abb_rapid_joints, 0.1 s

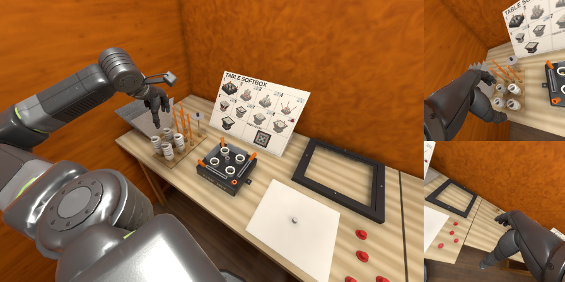R joints 102 59 -52 119 -96 109 -125, 390 -256 1213, 0 0 -100, 100 0 0, 96, tips 15 -12 123, 21 106 124, 4 106 125, -13 107 122, -28 104 102. L joints 100 117 -77 130 70 -86 54, 259 530 1066, 0 0 -100, -74 -68 0, 79, tips 15 1 124, 24 -91 125, 6 -95 125, -10 -40 66, -22 -39 60. Torso joints 300. Base. Head 46 42. Camera 64 61 1396, 49 53 -69, 72 -69 -2
T_ROB_R: MoveAbsJ [101.5,58.8,-52.2,119.0,-95.6,108.6,-125.2], vmax, fine, tool0;
T_ROB_R: g_MoveTo 96.0;
T_ROB_R: Set_thumb [14.9,-12.0,123.1];
T_ROB_R: Set_index [21.1,105.6,124.2];
T_ROB_R: Set_middle [3.9,106.3,125.3];
T_ROB_R: Set_ring [-12.6,106.7,121.6];
T_ROB_R: Set_little [-28.1,104.4,102.2];
T_ROB_L: MoveAbsJ [99.7,116.8,-76.8,130.4,70.0,-86.0,53.6], vmax, fine, tool0;
T_ROB_L: g_MoveTo 78.6;
T_ROB_L: Set_thumb [15.1,0.8,124.3];
T_ROB_L: Set_index [23.8,-91.0,125.5];
T_ROB_L: Set_middle [5.8,-94.5,125.3];
T_ROB_L: Set_ring [-10.0,-39.9,66.0];
T_ROB_L: Set_little [-21.6,-39.1,60.0];
Set_torso [300.5];
Set_base [0.0,0.0,0.0];
Set_head [46.4,42.4];

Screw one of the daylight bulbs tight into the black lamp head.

T_ROB_R: MoveAbsJ [101.6,58.8,-52.2,118.9,-95.6,108.7,-125.2], vmax, fine, tool0;
T_ROB_L: MoveAbsJ [97.1,119.6,-88.9,131.3,59.5,-77.6,62.1], vmax, fine, tool0;
T_ROB_L: g_MoveTo 57.7;
T_ROB_L: Set_thumb [15.1,-11.3,124.3];
T_ROB_L: Set_index [23.8,-83.6,125.2];
T_ROB_L: Set_middle [5.8,-82.5,125.3];
T_ROB_L: Set_ring [-10.1,-39.9,66.2];
T_ROB_L: Set_little [-21.0,-39.1,60.7];
Set_base [-0.1,0.1,0.0];
